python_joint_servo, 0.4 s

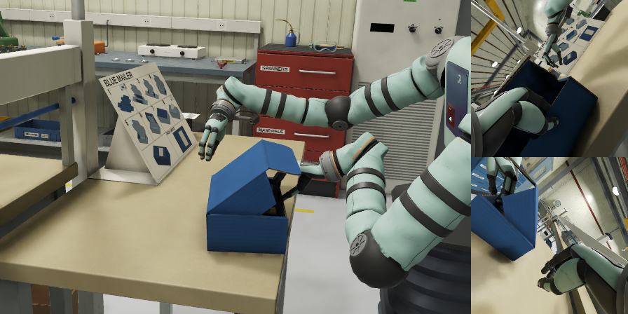R joints 55 32 -14 60 118 -93 -49, 617 -171 895, 17 32 -93, 9 94 34, 7, tips 13 29 105, 18 49 106, 3 49 105. L joints 39 10 -65 115 12 -120 103, 417 -46 861, 44 4 -90, -89 12 -43, 0, tips 13 -36 103, 17 -49 105, 3 -45 105. Torso joints 230. Base. Camera 317 976 1255, 19 -94 -29, -98 -21 4
right.servo_j([0.951, 0.566, -0.240, 1.039, 2.067, -1.615, -0.858])
right.gripper.move(0.007)
right.move_thumb(0.013, 0.029, 0.105)
right.move_index(0.018, 0.049, 0.106)
right.move_middle(0.003, 0.049, 0.105)
left.servo_j([0.685, 0.175, -1.138, 1.999, 0.201, -2.089, 1.798])
left.gripper.move(0.000)
left.move_thumb(0.013, -0.036, 0.103)
left.move_index(0.017, -0.049, 0.105)
left.move_middle(0.003, -0.045, 0.105)
torso.move(0.230)
base.move(0.000, 0.000, 0.000)

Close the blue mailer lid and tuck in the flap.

right.servo_j([0.952, 0.565, -0.241, 1.038, 2.066, -1.614, -0.858])
right.move_middle(0.003, 0.048, 0.105)
left.servo_j([0.684, 0.157, -1.054, 2.022, 0.294, -2.109, 1.741])
left.move_thumb(0.015, -0.056, 0.093)
left.move_index(0.017, -0.035, 0.099)
left.move_middle(0.004, -0.037, 0.101)
